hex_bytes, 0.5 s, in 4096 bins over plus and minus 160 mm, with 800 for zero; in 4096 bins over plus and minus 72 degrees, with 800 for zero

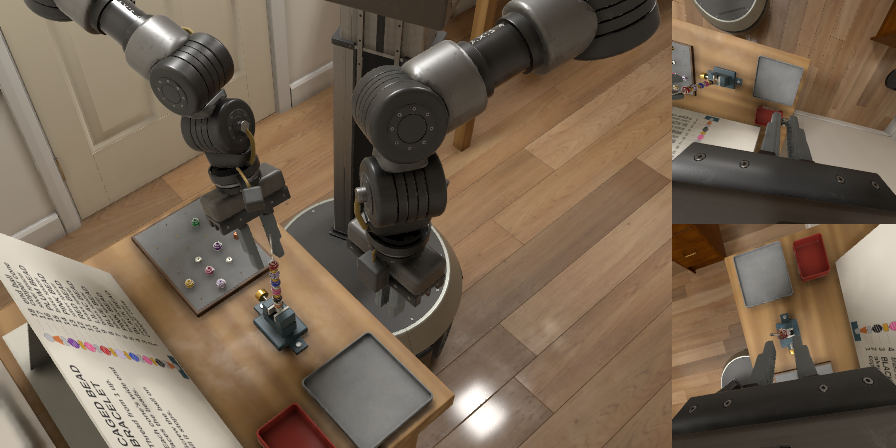R -103 868 646, 25 91 -32, -79 0 -61, 25. L 63 768 500, -1 100 0, 67 0 -74, 11. Base. Camera 1045, 0 78 63, 100 0 0

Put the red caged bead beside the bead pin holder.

8CF80383A800800800C5D800800800800800800FF0800800800
